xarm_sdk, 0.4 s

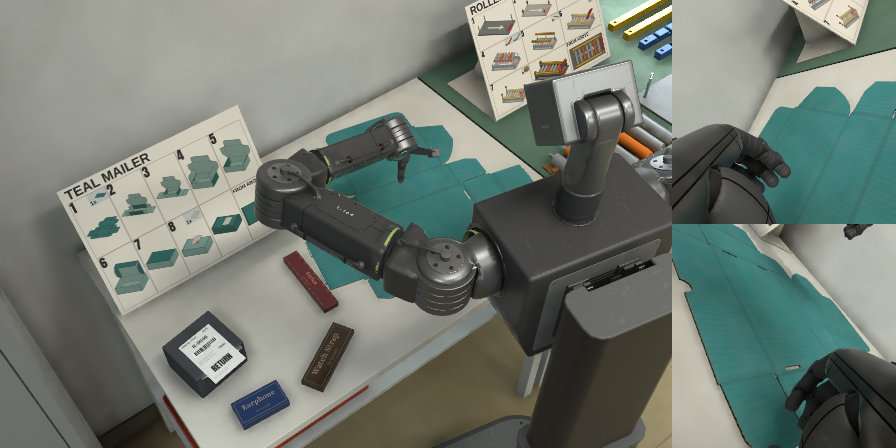R 333 -174 30, 8 6 -99, 82 56 10, 18, tips 14 18 91, 14 59 91, 5 36 62, -9 34 56, -18 33 50. L 520 59 166, 0 0 -100, -90 44 1, 54, tips 13 -7 105, 18 -73 105, 3 -74 105, -10 -75 102, -24 -76 91. Base. Camera -549 598 1391, 61 -22 -76, -39 -92 -5
right.set_servo_cartesian([332.6, -174.3, 30.5, 174.0, -0.3, 124.1])
right.set_gripper_position(187)
right.move_thumb(13.8, 17.6, 90.7)
right.move_index(14.1, 59.5, 91.2)
right.move_middle(4.8, 36.5, 62.5)
right.move_ring(-8.6, 33.7, 55.8)
right.move_little(-17.7, 32.8, 50.4)
left.set_servo_cartesian([520.3, 58.6, 166.4, 179.7, 0.0, -116.2])
left.set_gripper_position(571)
left.move_thumb(12.8, -6.8, 104.8)
left.move_index(17.7, -73.0, 105.5)
left.move_middle(3.4, -74.0, 105.3)
left.move_ring(-10.5, -75.0, 102.1)
left.move_little(-23.5, -76.0, 91.2)
base.move(0.0, 0.0, 0.0)

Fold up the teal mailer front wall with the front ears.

right.set_servo_cartesian([332.7, -174.2, 30.5, 174.1, -0.2, 124.0])
right.set_gripper_position(200)
right.move_thumb(13.8, 17.2, 90.8)
right.move_index(13.8, 61.1, 91.4)
right.move_middle(4.5, 36.5, 62.7)
right.move_ring(-8.7, 33.7, 56.2)
right.move_little(-17.3, 32.8, 50.5)
left.set_servo_cartesian([517.5, 27.4, 63.3, 180.1, 0.3, -134.2])
left.set_gripper_position(608)
left.move_thumb(12.9, -3.9, 104.6)
left.move_index(17.7, -73.7, 105.4)
left.move_middle(3.4, -74.9, 105.3)
left.move_ring(-10.5, -74.9, 102.1)
base.move(0.1, -0.1, 0.0)
